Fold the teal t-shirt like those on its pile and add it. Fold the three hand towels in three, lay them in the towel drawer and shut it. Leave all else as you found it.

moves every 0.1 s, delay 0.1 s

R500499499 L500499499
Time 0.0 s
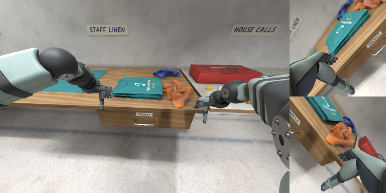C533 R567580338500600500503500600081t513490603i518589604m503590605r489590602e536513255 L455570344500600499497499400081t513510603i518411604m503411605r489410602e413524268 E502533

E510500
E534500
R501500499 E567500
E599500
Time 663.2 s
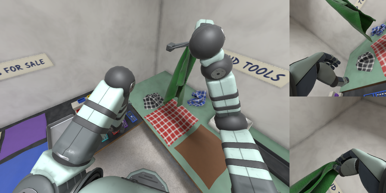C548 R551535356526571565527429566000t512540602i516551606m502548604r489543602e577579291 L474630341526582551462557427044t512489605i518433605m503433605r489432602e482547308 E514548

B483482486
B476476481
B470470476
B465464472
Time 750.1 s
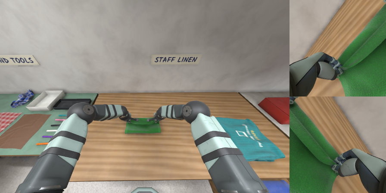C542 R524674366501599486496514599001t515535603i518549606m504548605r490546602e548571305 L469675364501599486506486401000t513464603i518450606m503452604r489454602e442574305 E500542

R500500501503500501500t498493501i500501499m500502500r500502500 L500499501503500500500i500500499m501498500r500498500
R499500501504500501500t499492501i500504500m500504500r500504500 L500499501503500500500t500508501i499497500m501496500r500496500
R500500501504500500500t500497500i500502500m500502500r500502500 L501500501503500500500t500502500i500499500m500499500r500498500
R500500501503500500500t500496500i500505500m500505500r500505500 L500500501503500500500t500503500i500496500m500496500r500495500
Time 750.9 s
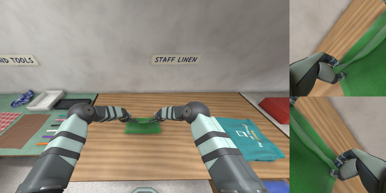C542 R524675369501600496496504600019t513523605i518555605m503555605r490555602e548572306 L469676367500600496507496400018t513476604i518445605m504445605r489445602e442574305 E500542

R500499508507500501500 L500500508507500501500
R501500508507500500500t500499500i500501500m500501500 L500499509507500500500t500502500
R500500508507500500500t500499500i500502500m500502500r500501500 L500499509507500500500i500499500m500499500r500499500
R500499509506500500500 L500498509506500501500i500499500
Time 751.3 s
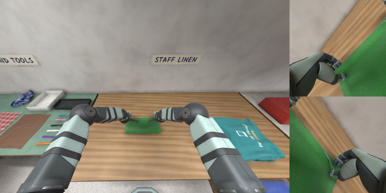C542 R523675373500600506496494600023t512521605i518557605m503557605r490558602e548574306 L469676371500600506507506400023t513478604i518443605m504443605r489442602e442576305 E500542

R500498509504500500500t500499500 L500498508504500501500t500501500m500499500r500499500
R500498509503500500500 L500498509504500500500
R500498509504500500500t500499500r500501500 L499498509503500500500t500501500
R500498509504500500500 L499497509503500500500
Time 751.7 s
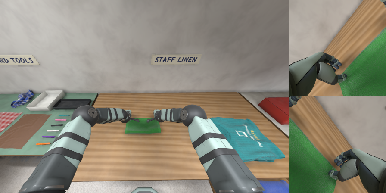C542 R523675378500599513496487599026t512521605i518559605m503559605r490559602e547577306 L469675376499599513507514401025t512479604i518442605m504442605r489441602e444578306 E500542

R499497509t500498500i500502500m500502500r500502500 L500497508503500500500t500502500i500498500m500498500r500498500
R499493506t500497500r500502500 L500494506501500500500t500503500i500497500
R500489503499500500500t500498500 L500489503498500500500t500501500i500498500
R501486502497500500500t500496500i500503500m500503500r500503500 L500486502497500500500t500504500i500497500m500497500r500497500
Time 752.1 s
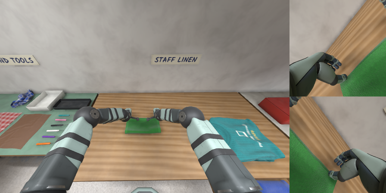C542 R523673382500599516496484599029t512518605i518560605m503560605r490561602e546578305 L469674380499599516507516402029t512482604i518440605m503440605r489439602e445578305 E500542

R501486502497500500500t500499500i500502500m500502500r500501500 L500486501497500500500t500502500i500499500m500498500r500498500
R500487502497500500500t500496500i500504500m500504500r500504500 L500487502497500500500t500505500i500496500m500496500r500496500
R500488501497500500500 L500488502
R500492500 L500492501499500500500m500497500r500497500
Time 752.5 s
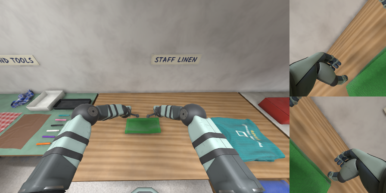C542 R523668384500599512496488599034t512516605i518563605m503563605r490563602e546575305 L469669381499599512507512401034t512484604i518437605m503437605r489437602e445575306 E500542

Ri500501500m500501500
L500499498
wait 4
R501500498
hold
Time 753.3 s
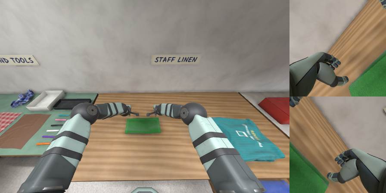C542 R523666384500599511496489599039t512514605i518565605m503565605r490565602e546574305 L469667382499599511507511401040t512487604i518435605m503434605r489434602e445574305 E500542

R501499498
hold
hold
R500500492499500500500t500497500i500503500m500503500r500503500 L501499492499500500500t500503500i500497500m500498500r500498500
R500500486498500500500t500498500i500502500m500502500r500502500 L502500486498500500500t500501500i500498500m500499500r500499500e494500500
